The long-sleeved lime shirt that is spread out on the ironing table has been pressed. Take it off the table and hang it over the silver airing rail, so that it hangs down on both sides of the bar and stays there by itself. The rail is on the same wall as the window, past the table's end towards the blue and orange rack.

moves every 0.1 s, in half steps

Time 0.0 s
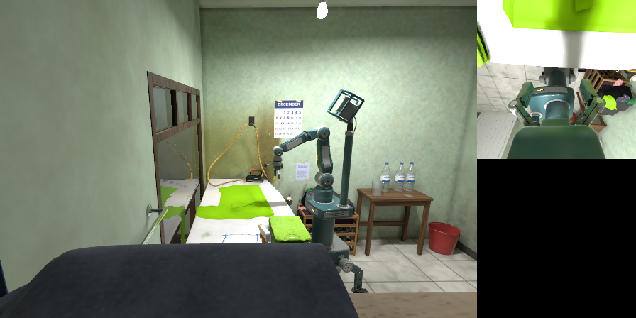C512 R570635703499600500481500598070

R501498502
R497504512
R487516528500502500500
R477532549500504500500
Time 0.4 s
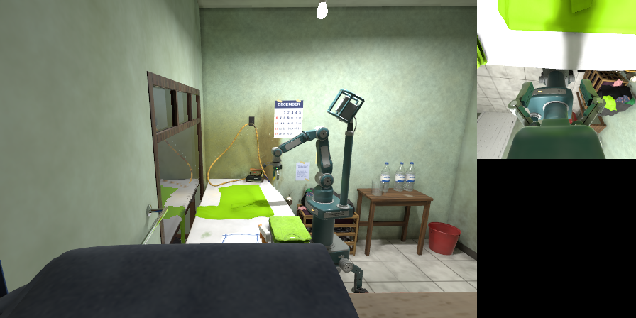C512 R568638707499600500482500598070

R468544567500506500500
R465550575500506500500
R463550576500506500500
R464554573500506500500
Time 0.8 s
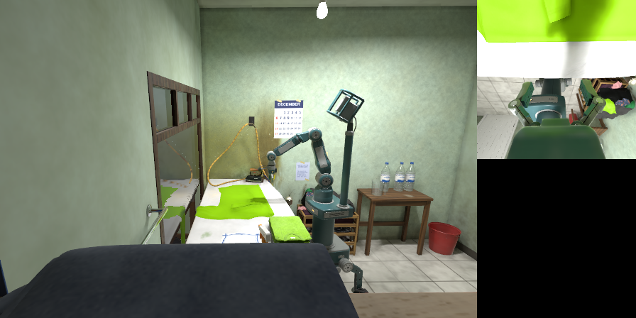C512 R560649722500600500487500599070

R466560572500506500500
R469568564
R474576555501502502500
R481582543501502502500
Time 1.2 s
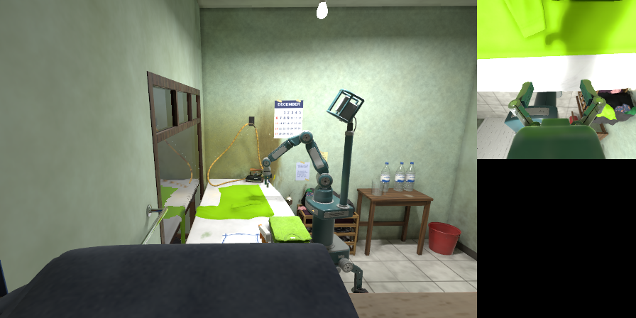C512 R553666735500600500490501599070

R485588534
R489580523
R493562517
R498538510
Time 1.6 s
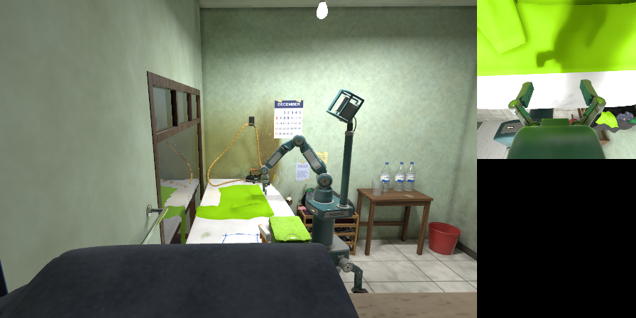C512 R551682740500600500490500599070

R500514504
hold
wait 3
R503496501
R504494500
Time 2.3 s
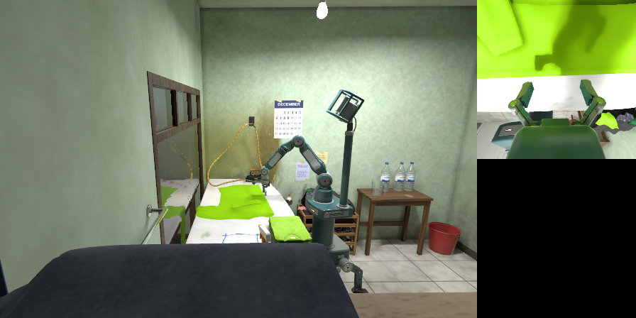C512 R551683740500600500490500599070

hold
hold
hold
R503512501
R506534499
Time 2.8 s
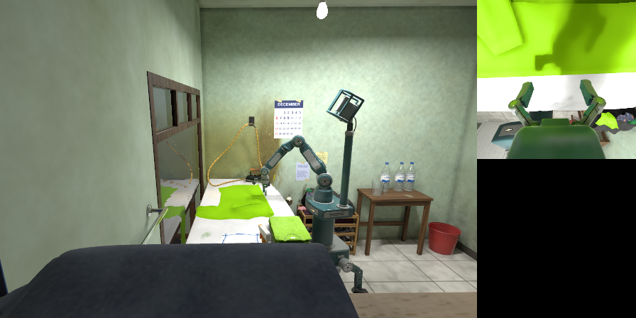C512 R551683740500600500490500599070

R506544499
R504542500
R503530501
R503520501
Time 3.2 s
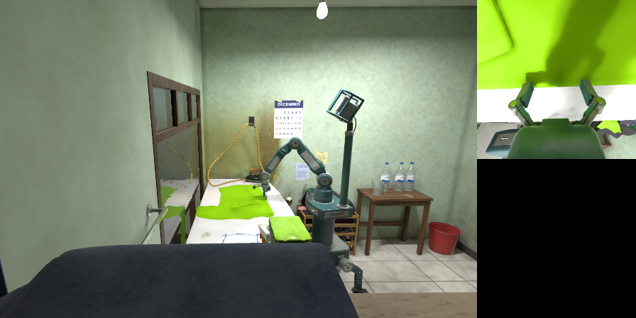C512 R552692740500600500490500599070

R502512499
R502506499
R502504499
R503504501
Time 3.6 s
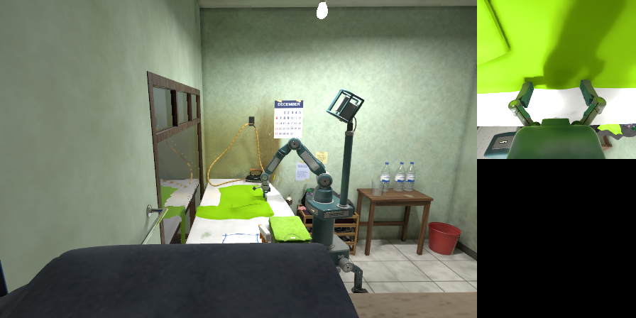C512 R552695740500600500490500599070

hold
hold
hold
R502502499500500500488
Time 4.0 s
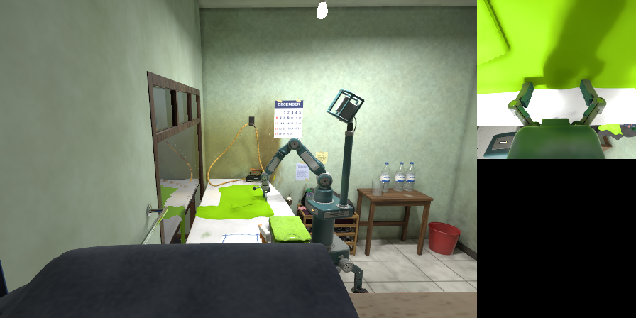C512 R552695740500600500490500599070

hold
R502498499500500500490
R503498501500500500490
R503502501500500500490
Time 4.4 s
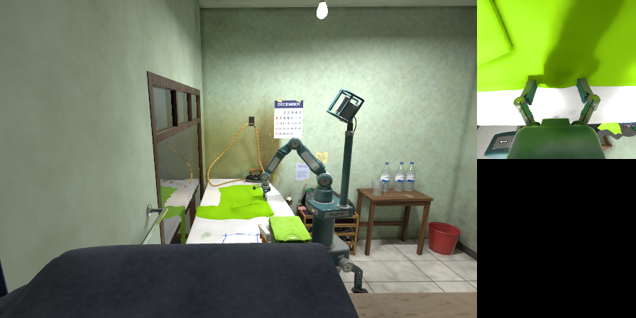C512 R552694740500600500490500599061

R503500501500500500490
R502502499499500498490
R502502499499500498490
R504502500500500500490
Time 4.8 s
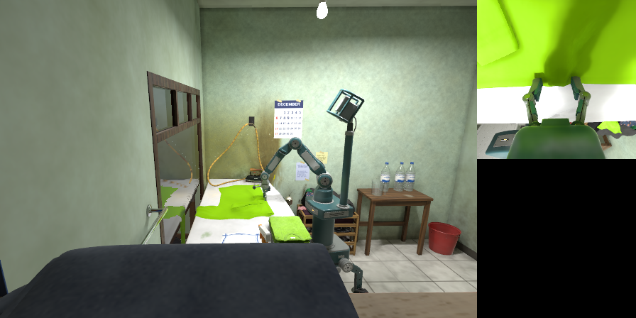C512 R552693740500600500490500599043

R504506500500500500490
R504504500499500498490
R503506501499500498490
R503506501500500500490
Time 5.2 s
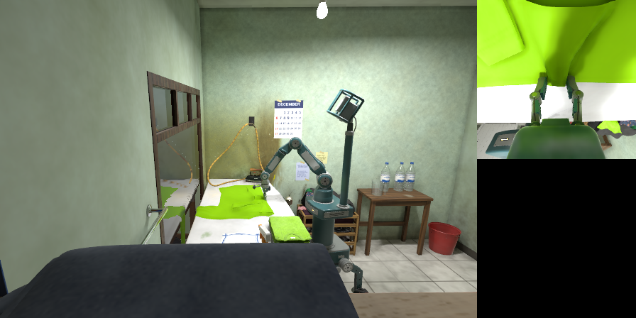C512 R552692740500600500490500599027

R504504500500500500490
R504506498499500498490
R504506498499500498490
R503504501500500500491
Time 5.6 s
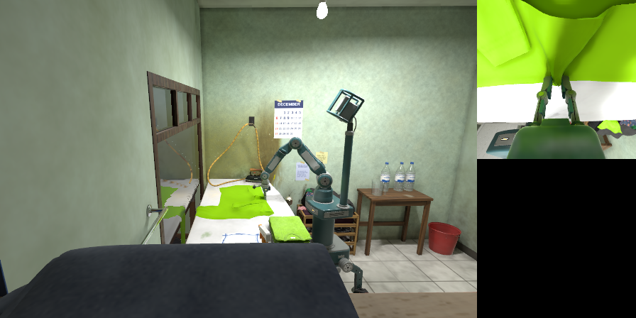C512 R552692740500600500490500600011

R503504501500500500493
R504504500499500498495
hold
hold
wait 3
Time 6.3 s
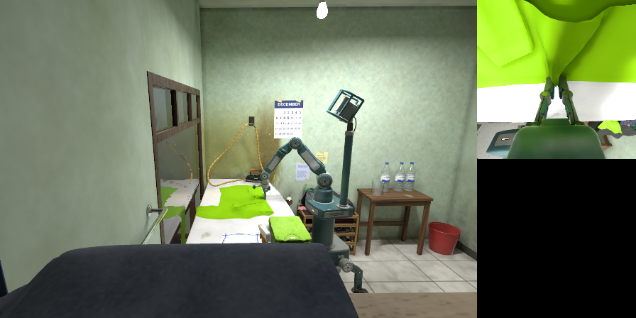C512 R552692740500600499490500600005

R505476511
R506454522502500499500
R507426532
R508408539
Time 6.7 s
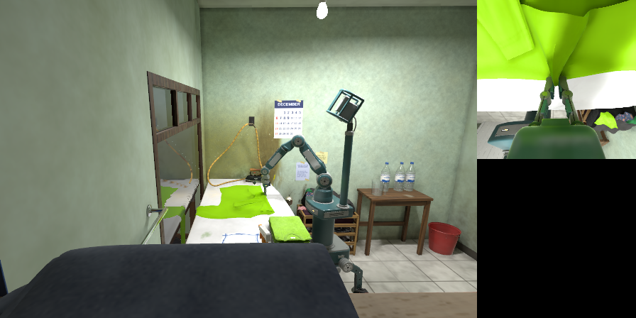C512 R553681745500600500490500600005

R509398545
R509400547501500502500
R508402547504498503500
R508400549504498505500
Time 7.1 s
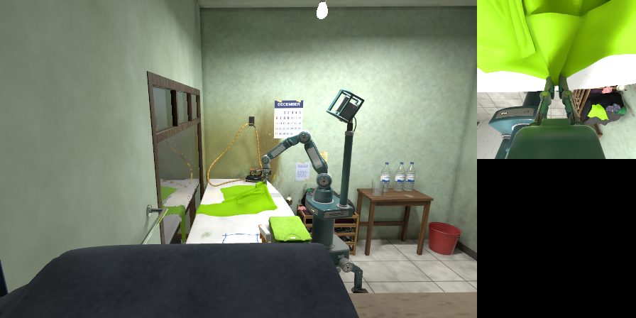C512 R554660755498600502489498599005

R507404550504498505500
R508402554505498506500
R509404556506498508500
R509404556506498508500
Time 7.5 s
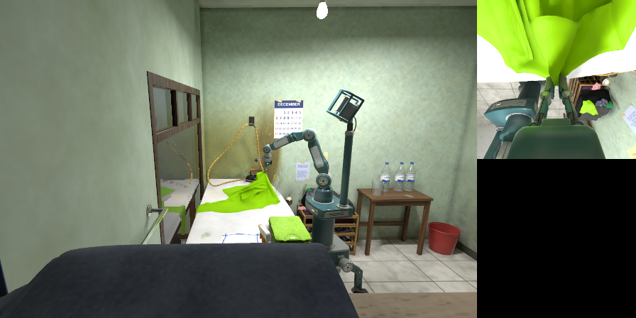C512 R556639767493600505488494599005

R509404556506498508500
R509402556506498508500
R508402554507498510500
R508404554507498510500
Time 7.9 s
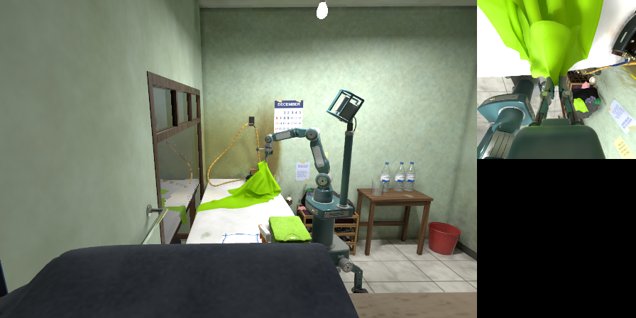C512 R557619779486599510487489599005

R509402551507498510500
R509398545507496510500
R507396528511490513500
R507394510515486517500
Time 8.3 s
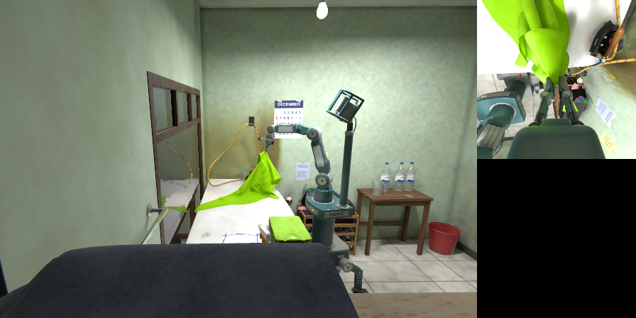C512 R559597787477596515483481597005

R508398485519482520500
R506406466519478522500
R504412454520476523500
R504416449520476523500
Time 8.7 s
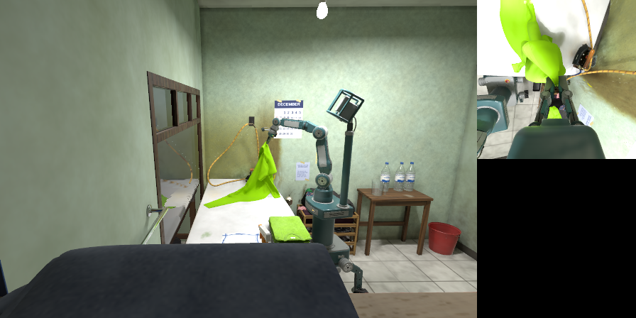C512 R559578779459588524473463589005

R506416448519476522500
R506418448519476522500
R504416449519476522500
R504416449519476522500
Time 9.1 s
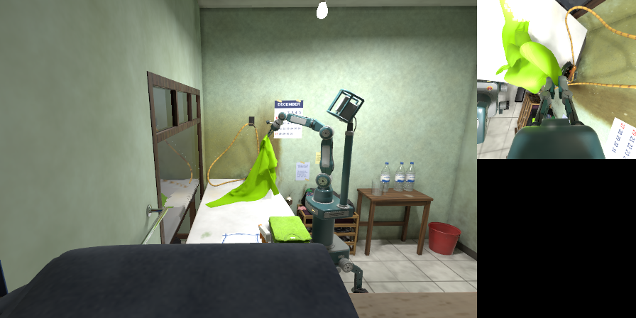C512 R560561768442577527465446577005

R505416451518476523500
R505416451519476524500
R504416449520476523500
R504416449519476522500
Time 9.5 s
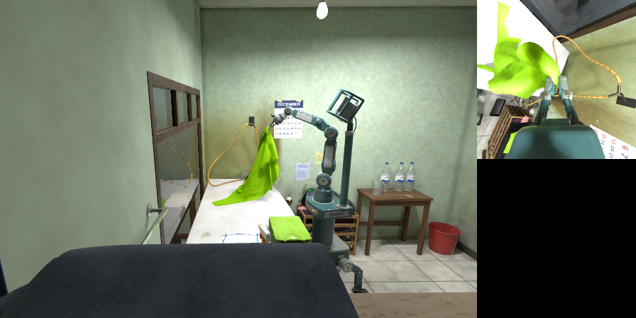C512 R561543757426562525463430561005

R504416449519476522500
R506414448520476523500
R506414448519478526500
R506414448519480526500
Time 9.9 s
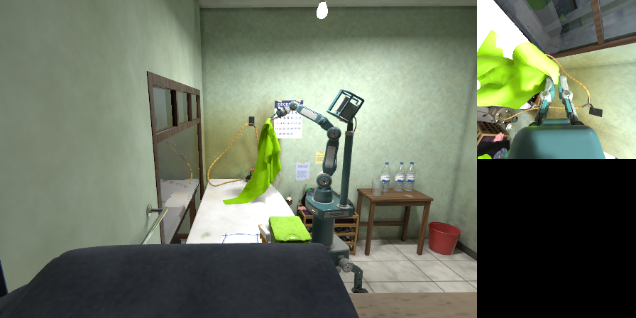C512 R562525745413545520467416544004

R504412449520484528500
R504412449519486531500
R506412448518486531500
R506412448518486533500
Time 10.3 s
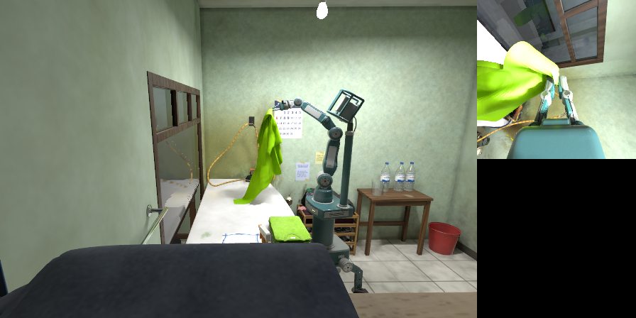C512 R562507734404522515482406528004

R506412448520488532500
R504414449518488531500
R504412449518488533500
R506414448518488533500
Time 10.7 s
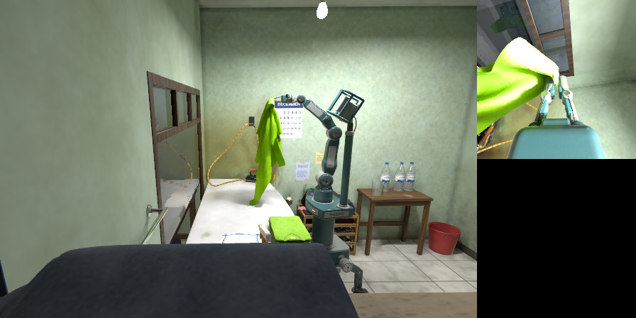C512 R563488722400498508503401513004

R506412448518488533500
R505412446518488531500
R506412448519488531500
R506412448520488532500
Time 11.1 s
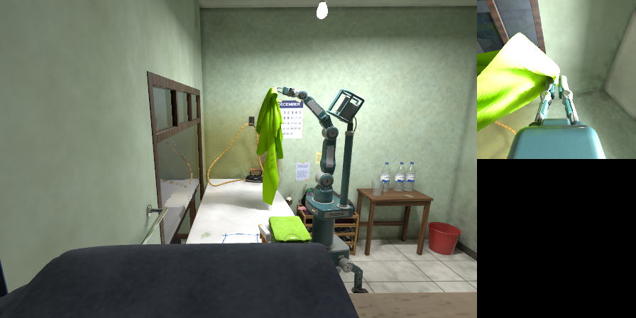C512 R564470710403475497525403500004

R506414448518488533500
R506416448518488531500
R506428457516490528500
R503446470511492522500
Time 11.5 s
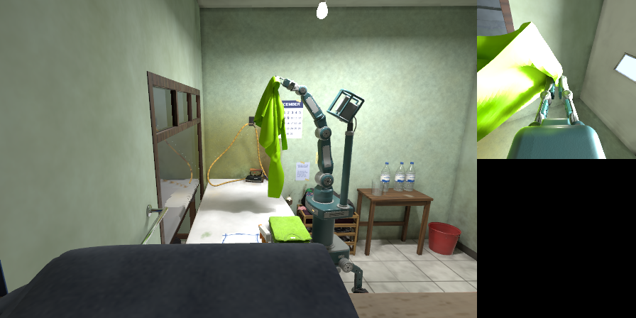C512 R565454700411457486544411491004

R504468485506494513500
hold
hold
hold
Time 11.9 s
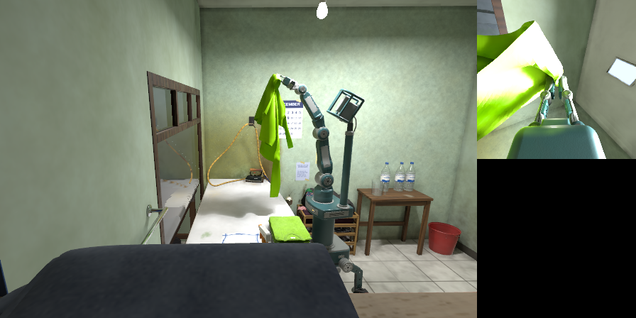C512 R565452699412455484547412491004

hold
hold
R503496505
R503498505
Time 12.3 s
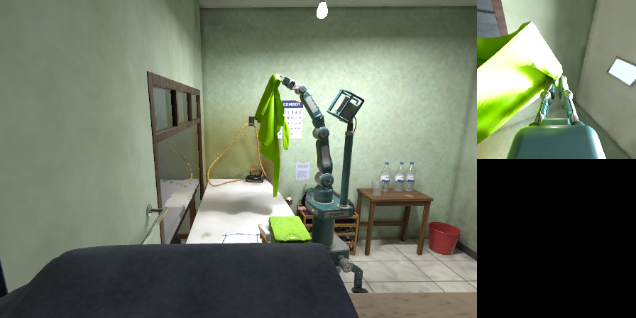C512 R565452699412455484547412491004

hold
R502496504
hold
hold
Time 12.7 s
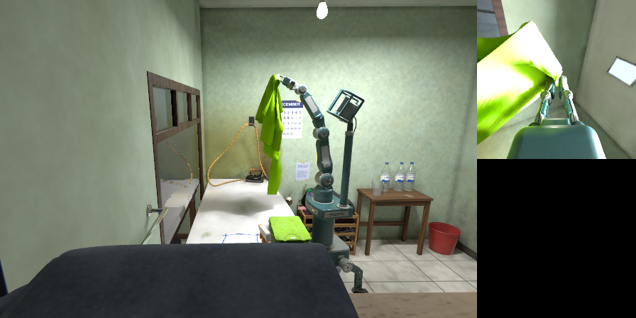C512 R565452699412455484547412491004

hold
hold
hold
hold
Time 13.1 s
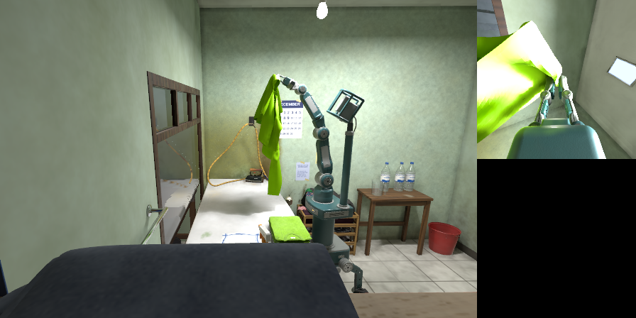C512 R565452699412455484547412491004

hold
hold
hold
hold
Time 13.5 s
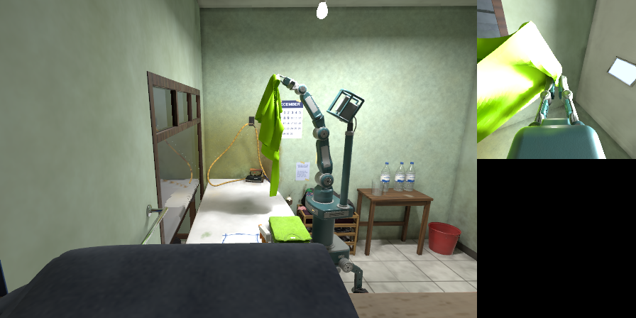C512 R565452699412455484547412491004

hold
hold
hold
hold
